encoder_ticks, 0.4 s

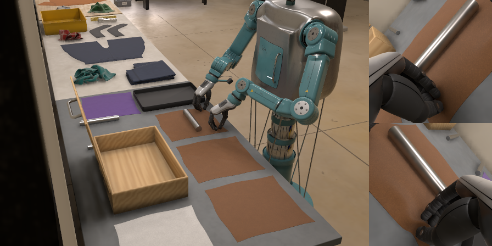R joints 19 25 -46 117 4 -78 41, 410 -98 865, 2 0 -100, 98 22 2, 11, tips 15 33 124, 21 59 125, 4 58 125. L joints 32 32 -63 116 8 -77 57, 412 95 864, 1 0 -100, -98 20 -1, 4, tips 15 -38 123, 21 -57 125, 4 -57 125. Torso joints 371. Base. Camera 1080 1492 1736, -30 -82 -48, -94 34 0
2261,2336,1519,3384,2093,1164,2513,11,15,33,124,21,59,125,4,58,125,2415,2415,1332,3373,2139,1171,2697,4,15,-38,123,21,-57,125,4,-57,125,371,0,0,2048

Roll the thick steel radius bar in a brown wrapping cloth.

2265,2333,1520,3374,2095,1170,2511,0,15,37,124,21,52,126,4,51,125,2422,2413,1329,3363,2144,1176,2697,0,20,-69,108,20,-39,116,4,-47,120,371,0,0,2048
